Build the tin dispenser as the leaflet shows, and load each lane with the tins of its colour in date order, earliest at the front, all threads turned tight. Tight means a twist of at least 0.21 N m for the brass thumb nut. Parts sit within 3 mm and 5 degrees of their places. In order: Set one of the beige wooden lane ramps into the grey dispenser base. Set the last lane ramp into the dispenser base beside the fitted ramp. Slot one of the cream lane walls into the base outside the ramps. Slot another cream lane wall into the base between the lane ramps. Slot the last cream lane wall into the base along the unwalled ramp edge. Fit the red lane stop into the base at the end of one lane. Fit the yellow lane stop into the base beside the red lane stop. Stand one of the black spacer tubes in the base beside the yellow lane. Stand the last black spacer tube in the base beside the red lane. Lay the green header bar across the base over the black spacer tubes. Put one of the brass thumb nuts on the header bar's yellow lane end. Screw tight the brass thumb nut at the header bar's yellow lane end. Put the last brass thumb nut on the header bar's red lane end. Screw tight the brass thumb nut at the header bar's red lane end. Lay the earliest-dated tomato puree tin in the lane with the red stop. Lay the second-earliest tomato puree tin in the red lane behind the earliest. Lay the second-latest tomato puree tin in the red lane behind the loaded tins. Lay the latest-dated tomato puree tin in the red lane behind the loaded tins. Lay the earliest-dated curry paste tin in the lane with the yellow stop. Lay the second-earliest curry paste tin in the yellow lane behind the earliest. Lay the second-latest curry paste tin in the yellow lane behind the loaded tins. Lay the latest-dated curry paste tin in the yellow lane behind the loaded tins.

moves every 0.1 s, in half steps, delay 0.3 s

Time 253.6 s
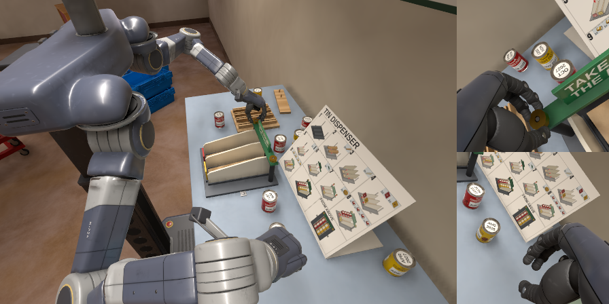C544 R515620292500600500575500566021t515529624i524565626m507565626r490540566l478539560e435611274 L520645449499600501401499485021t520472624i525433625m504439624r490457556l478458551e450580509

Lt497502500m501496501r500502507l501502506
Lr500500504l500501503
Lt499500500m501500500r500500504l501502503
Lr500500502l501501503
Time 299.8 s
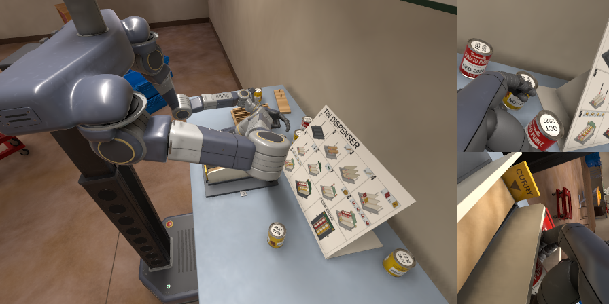C544 R490663423492588548402503480047t516512624i524574625m506574625r489543556l478542551e515588337 L545659447517538409402500481081t515501624i524405625m506405625r490460566l479461560e436638468

L505534468t500495500i500505500m500505500
L505524472t500495500i500505500m500505500
L501512482t500495500i500505500m500505500
Lt500495500i500505500m500505500
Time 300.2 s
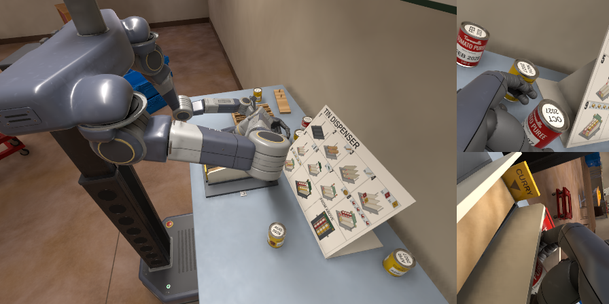C544 R490663423492588548402503480047t516512624i524574625m506574625r489543556l478542551e515588337 L547669441517537409402500482068t515495624i524412625m506412625r490460566l479461560e438639466

Lt500495500i500505500m500505500
Lt500496500i500505500m500505500
Lt500496500i500505500m500505500
Lt500496500i500505500m500505500
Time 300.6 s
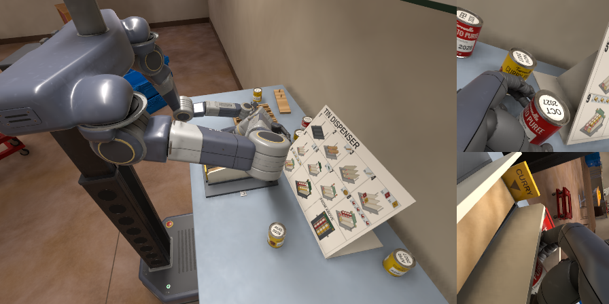C544 R490663423492588548402503480047t516512624i524574625m506574625r489543556l478542551e515588337 L547671438517537409402500482056t515489624i524418625m506418625r490460566l479461560e438639465

Lt500497500i500501500m500502500
Lt501488499i499504500m500505499r500499498l500500498
Lt501479497i499508499m500508498r500500497
Lt501477496i499510498m500509497l501500497
Lt502477496i499512498m500512497r500500497
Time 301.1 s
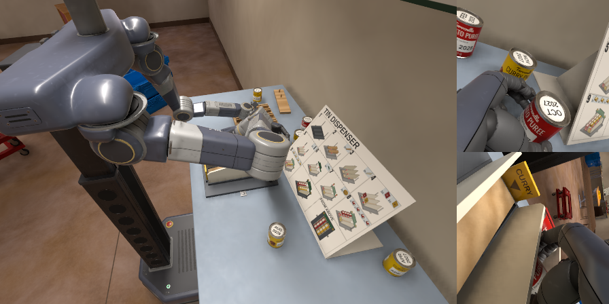C544 R490663423492588548402503480047t516512624i524574625m506574625r489543556l478542551e515588337 L547671438517538409402500482050t515487624i524422626m506422626r490460566l479461559e438639465

R498498500t500524496i498488498m500489497e493524495 Lr500500497l501499497
Re484550485
Re480560486 Lr500500497l500500498
Re475562490 Ll500500498
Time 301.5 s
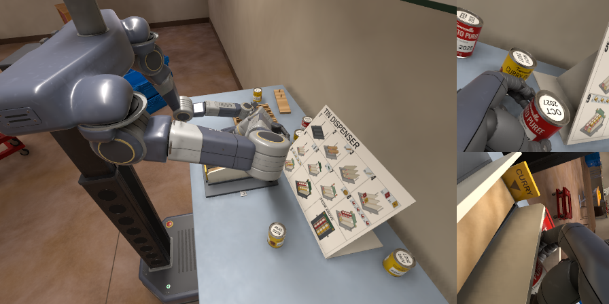C544 R490663424492587548402503480047t516512624i524574625m506574625r489543556l478542551e515590337 L547671438517538409402500482048t515485624i524423625m507422625r490460562l479461556e438639465

Re471562493
Re468560499 Lr500499498l500499498
Re467558502
Re464556506
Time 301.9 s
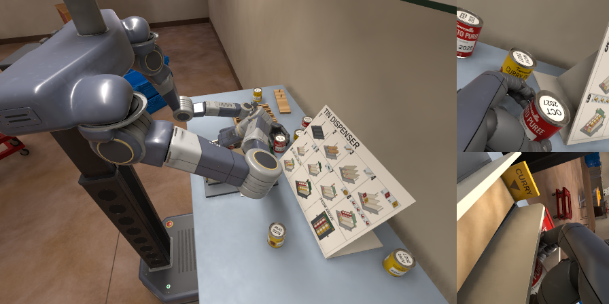C544 R490663424492587548402503480047t515512624i523574625m507574625r489543556l478542551e509604334 L547671438517538409402500482048t515485624i524423625m507422625r490460559l479460553e438639465

Re461554512 Lr500499498l500499499
Rt500513499i499493499m500494499e470538511 L498486500
Rt500501500i500499500m500499500 L498464500
Rt500499500i500501500m500501500 L496438497506498501500r499498499
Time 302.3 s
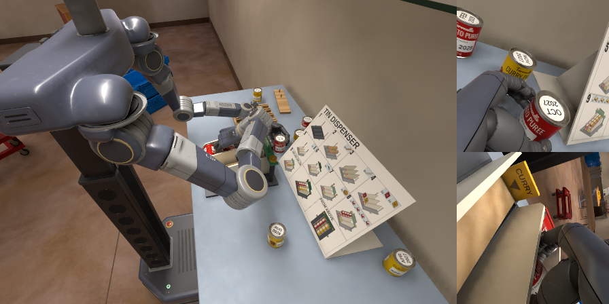C544 R490663424492587548402503480047t515512624i523574625m507574625r489543556l478542551e501617335 L547671438517538409402500482048t515485624i524423625m507423625r490459557l478459552e438639465

Rt500498500i500503500m500503500e508492499 L497416495520498501500
R496486497t500497500i500504500m500504500 L499402496530498503500
R496466497t500496500i500508500m500507500r500499502l500499501 L499400496534498504500
R497446491500502500500t500498500r500498504l500499504 L497402495536498502500e519474546
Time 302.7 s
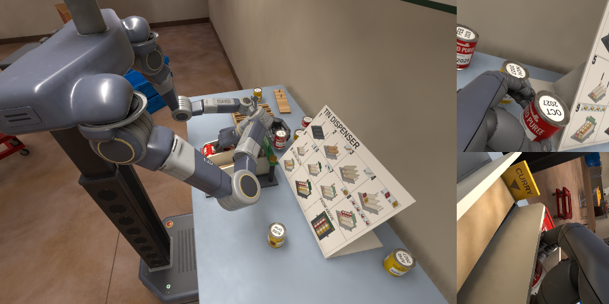C544 R490663424492588548402503480052t515510624i523576626m507576625r489543556l478542551e500618335 L547659438518544412402501481048t515485624i524423625m507423625r490457556l478458551e435639467

R500432476500508502500t500502500r501497505l501498506 L495404495536496502500e530466552
R503436458497518504500r500499506l501500504 L489410492536496504500
R507456436497528508500l500500502 L482418487536496504500
R511472425496534510500r500500504l500500502 L472428483536498504500
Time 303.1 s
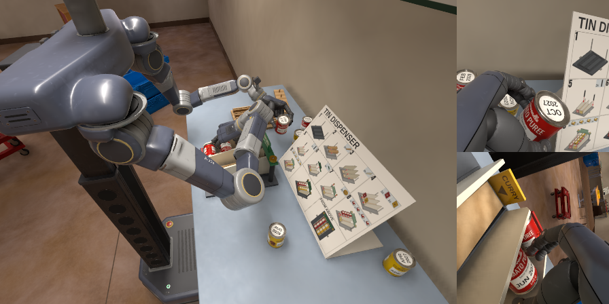C544 R490652421494588548402502483061t515507624i523583626m507583625r490541559l478540554e502615332 L547639439518567428402504479048t515485624i524423625m507423625r490457556l478458551e438634476

R511480423496534510500r500500502 L463438481536498504500
R508482428496534510500r500500502 L453450480536498504500
R508484432496536510500r500500502l501500501e447522440 L441460478536498504500
R509486435497534508500l501500501e444522448 L431472476536498504500
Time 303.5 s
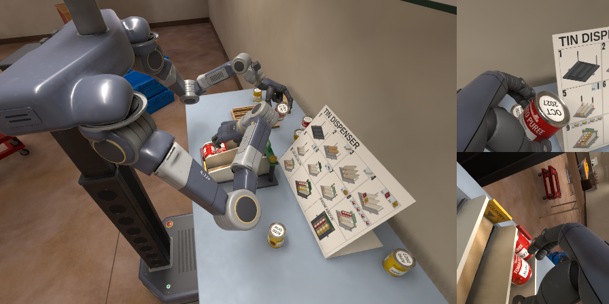C544 R493644406499589546400496507059t516510624i523584626m507583625r490541564l478540557e496618316 L541624436517585450403506478048t515485624i524423625m507423625r490457556l478458551e447625484

R509486437495534507500 L423482475536496502500e530468513
R508486439494534509500l500499501 L420492472536498504500e535470506
R508486441496534510500 L420504472535498506500e543472497
R508486442496536510500 L425516473537498506500e549474488
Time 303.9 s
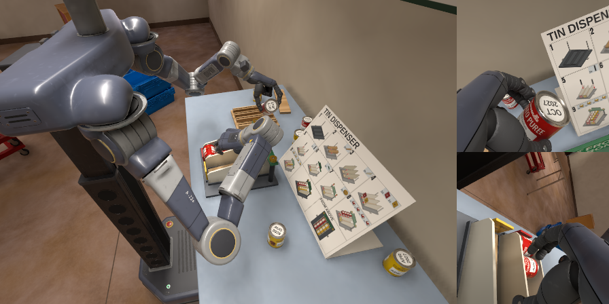C544 R495641391506590543406490534059t516510624i523584626m507583625r490541566l479540558e483623303 L527618432516596476403511477048t515485624i524423625m507423625r490457556l478458551e453619488

R510486443494536509500 L435524475537498506500e552478479
R509486447495534507500 L447534477535498506500e556468479
R506488450497532508500 L459544481534498506500e573416498
R506488452497530508500 L468550484534498506500e591368499
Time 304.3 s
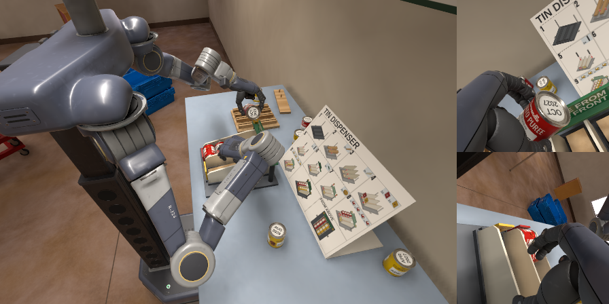C544 R498638378511592538420485558059t516510624i523584626m507583625r490540566l478539559e470626295 L511620428513599504403514478048t515485625i524423625m507423625r490457556l478458551e463613486

R508488453497532508500 L479562492534498504500e584378470
R507488448496534510500 L487568494530496503500e568418447
R507486448496534510500 L492560497520496503500e543456449
R507486448495534507500 L496544497510498502500e523478470
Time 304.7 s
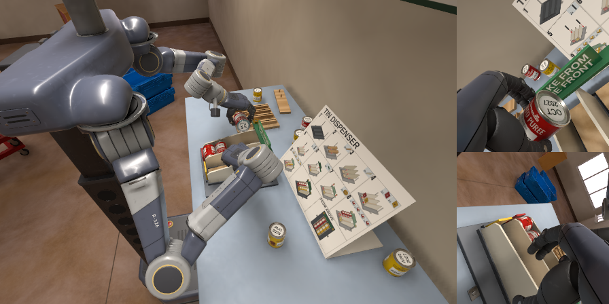C544 R500635367514593533438483577059t516510624i523584626m507583625r490540566l478539559e460627291 L504632425510595530403516481047t516485625i524423625m507423625r490457556l478458551e481591482

R507488448495536507500 L496524501504500501500e510490490
R506486450494536509500
R508486451496534510500 Lt500477495m499511497
R509486449497534508500
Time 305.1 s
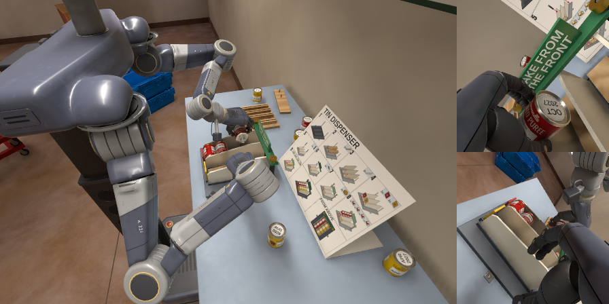C544 R503633354516595526463482591059t516510624i523584626m507583625r490540566l478539559e450628289 L503642425509591540403517481047t516485625i524423625m507423625r490457556l478458551e488584474

R509488449497534508500
R509486449494536509500 L498498500
R509486447494536509500
R509486447497534508500
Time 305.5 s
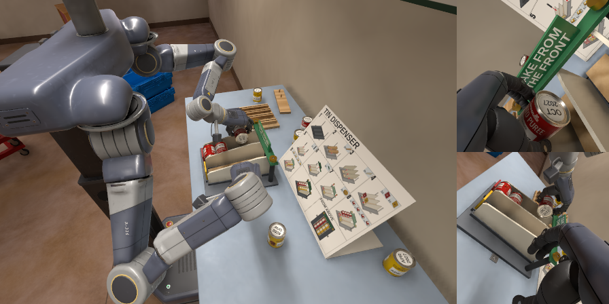C544 R505630343515597519489483598059t516510624i523584626m507583625r490540566l478539559e444627288 L503642425508591540403517481047t515485624i524423625m506423625r490457556l478458551e488584474

R509486445497534508500
R510486443494536509500e494496499
R510486441494536509500e496498497
R510484441497534508500
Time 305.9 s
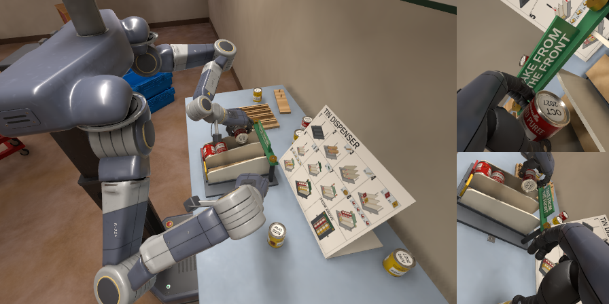C544 R508627330513598512518486597059t516510624i523584626m507583625r490540566l478539559e440624285 L503642425508591540403517481047t515485624i524423625m506423625r490457556l478458551e488584474

R510484439497534508500
R511484437494534509500
R511482433494536509500
R512482431497536508500
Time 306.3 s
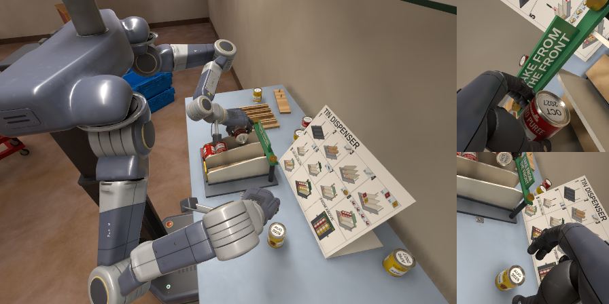C544 R511624316508599506544491589059t516510624i523584626m507583625r490540566l478539559e438622283 L503642425508591540403517481047t515485624i524423625m506423625r490457556l478458551e488584474

R512484431497534508500
R511484435495530507500
R509492449495522505500
R505500468498514502500
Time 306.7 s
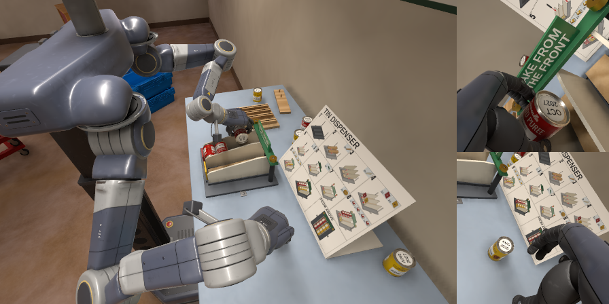C544 R514620300502600502567497574059t516510624i523584626m507583625r490540566l478539559e437617278 L503642425508591540403517481047t515485624i524423625m506423625r490457556l478458551e488584474

R500500488
R496498497500502500500
hold
hold
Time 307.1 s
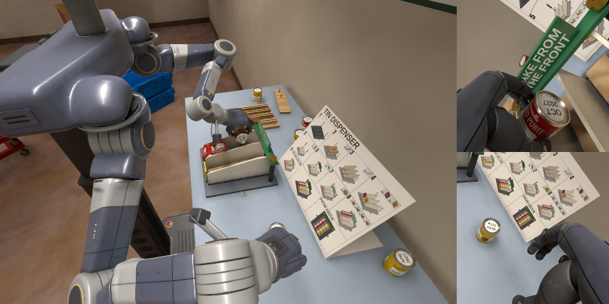C544 R515620292500600500576500566059t516510624i523584626m507583625r490540566l478539559e437614276 L503642425508591540403517481047t515485624i524423625m506423625r490457556l478458551e488584474

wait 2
R497498506 L497498504
hold
L497500504
hold
L498498502
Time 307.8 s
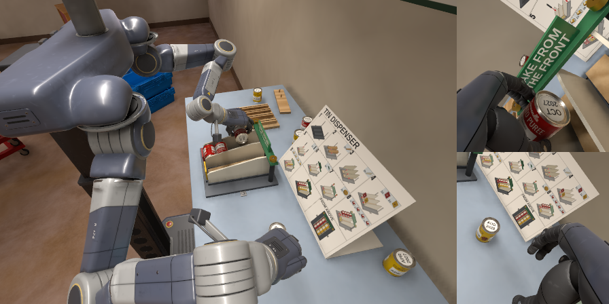C544 R515620292500600500576500565059t516510624i523584626m507583625r490540566l478539559e437614276 L503642425508591540403517481047t515485624i524423625m506423625r490457556l478458551e488584475

hold
L498506502
L498518500
L498528500500502498500
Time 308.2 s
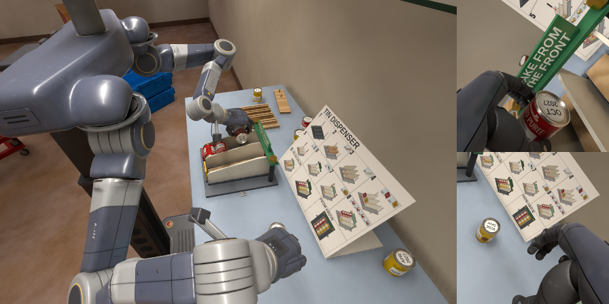C544 R515620292500600500576500565059t516510624i523584626m507583625r490540566l478539559e437614276 L503642426508591540403517481047t515485624i524423625m506423625r490457556l478458551e487584475

L498538502
L498546502
L498550502e499518492
L498548502e500516490
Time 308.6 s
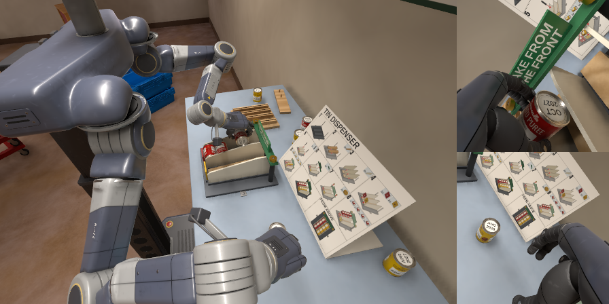C544 R515620292500600500576500565059t516510624i523584626m507583625r490540566l478539559e437614276 L503649425509591540403518482047t515485624i524423625m506423625r490457556l478458551e487587474

L498542502e497518493
L498528500e497514495
Le498506498
hold
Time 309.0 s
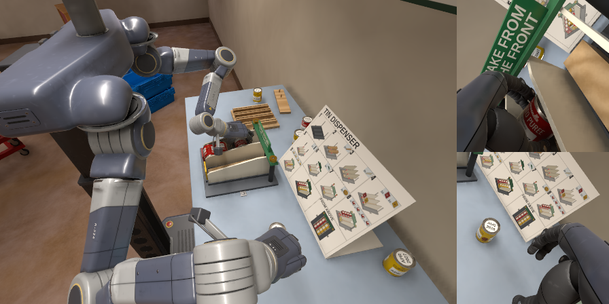C544 R515620292500600500576500565059t516510624i523584626m507583625r490540566l478539559e437614276 L504660426509591540403518482047t515485624i524423625m506423625r490457556l478458551e487592472

hold
Lt501478496i500511498
Lt500489499i500505500m500505499
Lt500501500i499500500m500499500
Lt500502500i499498500m500498500
Lt500502500i500497500m500497500
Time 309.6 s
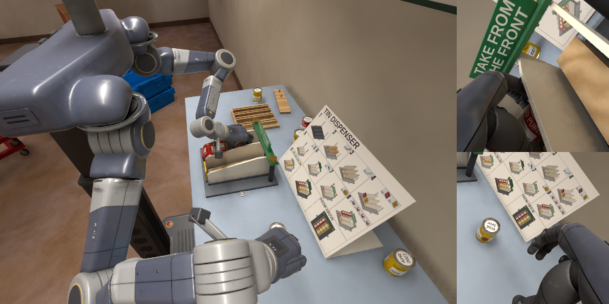C544 R515620292500600500576500565059t516510624i523584626m507583625r490540566l478539559e437614276 L504661425509591540403518482047t515485624i524423625m506423625r490457556l478458551e486593472

Lt500503500i500496500m500496500
L498500502t500507500i500492500m500492500r500502502l500501502
Lt500514500i500486500m500486500r500501504l501503503
Lt500511500r500502507l501502505
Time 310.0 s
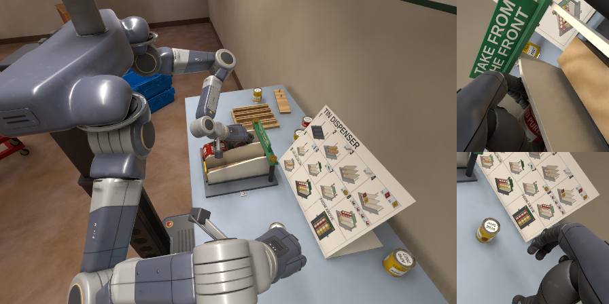C544 R515620292500600500576500565059t516510624i523584626m507583625r490540566l478539559e437614276 L504661425509591540403518482053t515488624i523420626m506420625r490457556l478458551e486593472

Ll500501503
Lr500500504l500500502
Lr500500502l500500502
Lr500500502
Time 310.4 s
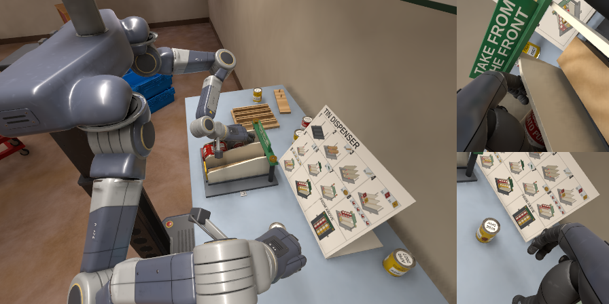C544 R515620292500600500576500565059t516510624i523584626m507583625r490540566l478539559e437614276 L504661425509591540403518482079t515501625i524407626m506407626r490459561l479461555e486593472

L494484501r500500502
L490462500r500500502l501500502
L488438500498498500500e505474507
L484416501496496497500r500501501e509460508
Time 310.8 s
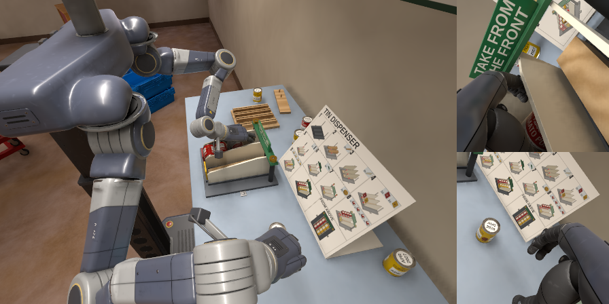C544 R515620292500600500576500565059t516510624i523584626m507583625r490540566l478539559e437614276 L503660425509591540403518482081t515502624i524406626m506406625r490459565l478461558e486592472

L484402501489494492500e512436510
L487400504478490488500e502432523
L502410513472486485500e484448544
L522424524472484485500
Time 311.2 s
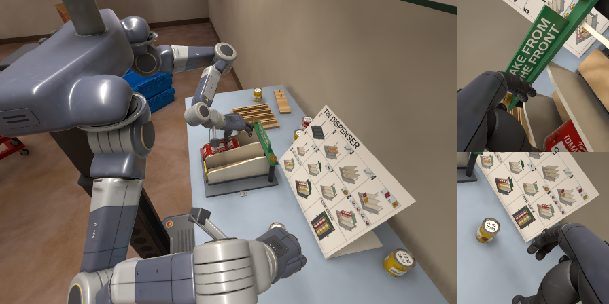C544 R515620292500600500576500565059t516510624i523584626m507583625r490540566l478539559e437614276 L501642425511593536404520479081t515501624i524406626m506406625r490460566l479461559e488583474

L547448536474486485500
L569476550476488486500
L570492567476488486500e416488587
L557498585474486485500e395490590
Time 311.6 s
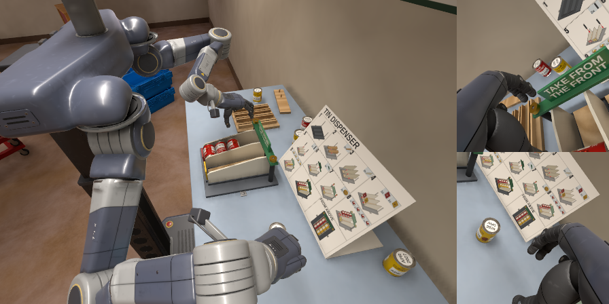C544 R515620292500600500576500565059t516510624i523584626m507583625r490540566l478539559e437614276 L506626429519597518410524464081t515501624i524406626m506406625r490460566l479461559e481574487

R498498502 L536500597472486483500e372504586
L519500605470486483500e353512574
L516508596470486483500e363520554
L529516582472486483500e394534529
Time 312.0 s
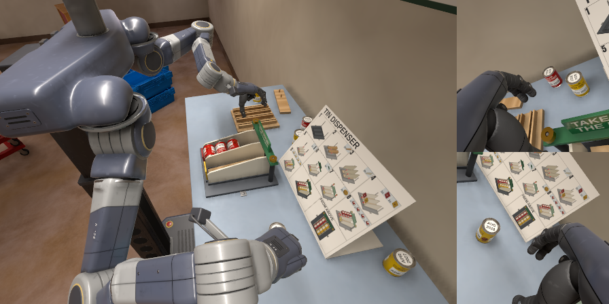C544 R515620292500600500576500565059t516510624i523584626m507583625r490540566l478539559e437614276 L520625446529596501417525450081t515501624i524406626m506405625r490460566l479461559e458573506

L548526565472486483500e434546509
L565536550470486483500e468556497
L575544537470486483500e494568487
L581548526472486483500e516574478
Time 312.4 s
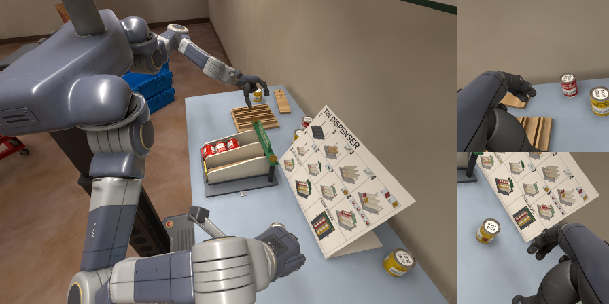C544 R515619292500600500576500565059t516510624i523584626m507583625r490540566l478539559e437614276 L527628464541590485426523436081t515501624i524406626m506405625r490460566l479461559e434580513

L584548520472484483500e529574472
L586548519472484485500e534574465
L587550515472486485500e537570460
L587552515472486483500e542566454
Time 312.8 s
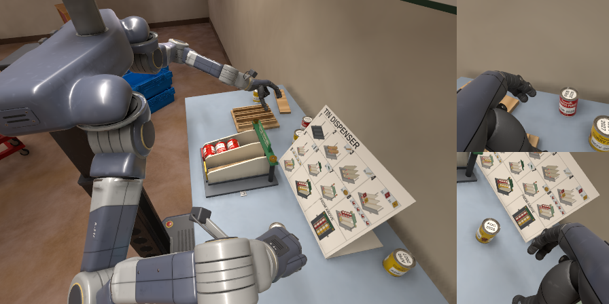C544 R515620292500600500576500565059t516510624i523584626m507583625r490540566l478539559e437614276 L545638471555579471437516424081t515501624i524406626m506405625r490460566l479461559e436595509

L585550514472486483500e545562449
L581548514474486485500e548554445
L563544511480488488500e541544450
L538540504487492492500e527534460
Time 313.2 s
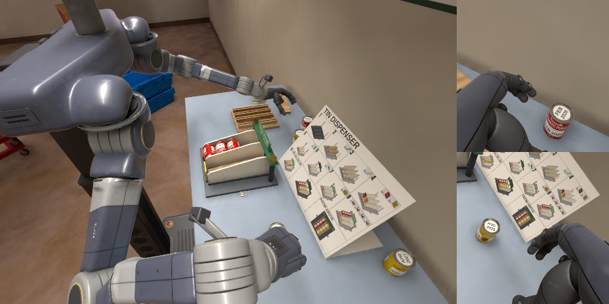C544 R515620292500600500576500565059t516510624i523584626m507583625r490540566l478539559e437614276 L566649475566564462446506416081t515501624i524406626m506405625r490460566l479461559e445609500

L518526501e515520474
hold
L498500498
hold
